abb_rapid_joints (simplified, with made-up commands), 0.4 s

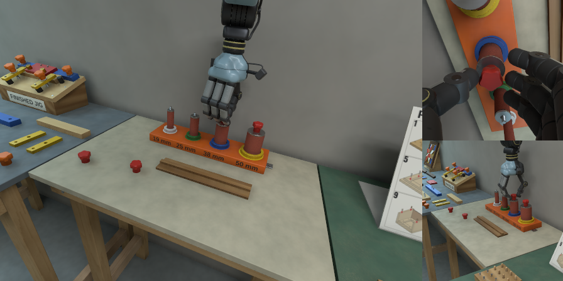R joints 63 50 46 95 -43 55 -151, 660 -382 143, -1 -1 -100, -86 50 0, 32, tips 0 -29 176, 30 27 178, 0 26 178, -30 27 178. Torso joints 571. Camera 49 -370 384, 87 2 -49, 9 -99 12
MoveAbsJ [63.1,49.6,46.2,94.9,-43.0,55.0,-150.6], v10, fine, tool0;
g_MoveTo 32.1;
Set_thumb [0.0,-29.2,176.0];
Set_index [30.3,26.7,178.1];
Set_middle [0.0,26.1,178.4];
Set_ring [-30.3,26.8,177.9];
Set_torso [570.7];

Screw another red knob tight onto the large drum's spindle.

MoveAbsJ [65.3,51.3,49.9,95.1,-46.6,56.3,-168.1], v40, fine, tool0;
g_MoveTo 24.1;
Set_thumb [0.0,-26.4,175.6];
Set_index [30.3,19.9,178.1];
Set_middle [0.0,19.0,178.4];
Set_ring [-30.3,20.0,177.9];
